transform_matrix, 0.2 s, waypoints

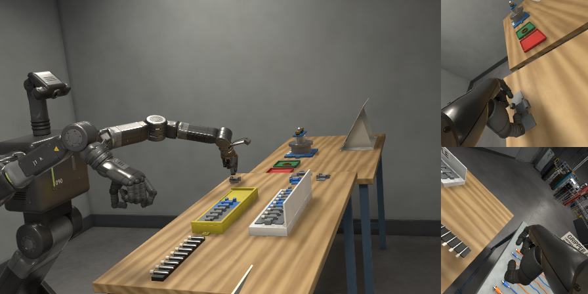R 601 -400 232, 0 0 -100, 99 17 0, 21, tips 17 22 106, 17 73 107, 6 44 74, -10 40 66, -22 39 60. L 456 711 30, 0 0 -100, 20 -98 0, 22, tips 17 -21 106, 17 -72 107, 6 -43 74, -10 -40 66, -21 -39 59. Base. Camera 1253 -1412 580, -37 91 -18, 93 35 -11
right matrix: -0.169 0.986 0.001 0.601 0.986 0.169 -0.001 -0.400 -0.001 0.001 -1.000 0.232; gripper: 0.021; thumb: 0.017 0.022 0.106; index: 0.017 0.073 0.107; middle: 0.006 0.044 0.074; ring: -0.010 0.040 0.066; little: -0.022 0.039 0.060
left matrix: 0.980 0.198 -0.001 0.456 0.198 -0.980 0.000 0.711 -0.001 0.000 -1.000 0.030; gripper: 0.022; thumb: 0.017 -0.021 0.106; index: 0.017 -0.072 0.107; middle: 0.006 -0.043 0.074; ring: -0.010 -0.040 0.066; little: -0.021 -0.039 0.059
base: 0.000 0.000 0.000

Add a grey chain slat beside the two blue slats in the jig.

right matrix: -0.169 0.986 0.001 0.601 0.986 0.169 0.000 -0.400 0.000 0.001 -1.000 0.232; gripper: 0.022; thumb: 0.017 0.021 0.106; ring: -0.010 0.040 0.067; little: -0.021 0.040 0.059
left matrix: 0.979 0.205 -0.001 0.454 0.205 -0.979 -0.001 0.711 -0.002 0.001 -1.000 0.008; thumb: 0.017 -0.022 0.106; middle: 0.006 -0.044 0.074
